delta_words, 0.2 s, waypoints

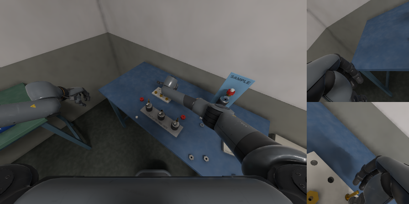R 150 638 607, 0 100 -1, 50 1 87, 24, tips 17 27 123, 25 67 125, 6 67 124, -13 40 67. L -401 474 373, 0 100 1, 0 1 -100, 24, tips 17 -26 123, 25 -67 125, 6 -67 125, -13 -40 67. Base. Head 0 52. Camera 696, 0 79 62, 100 0 0

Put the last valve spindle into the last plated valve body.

R down 3 tipaway 0 open 1t500500500i500500500m500500500r500500499 L right 1 open 1t500499500i500500500m500501500r500500500 B500500500
